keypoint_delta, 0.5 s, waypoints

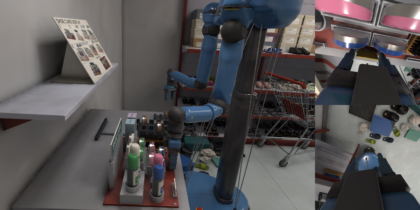R 132 575 1721, -1 100 0, 78 1 62, 59. L 96 564 806, 0 100 0, -1 0 100, 72. Base. Camera 1421, 2 35 94, 100 -5 0

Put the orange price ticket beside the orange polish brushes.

R500500500 L494448509496501497496498497 B500500500
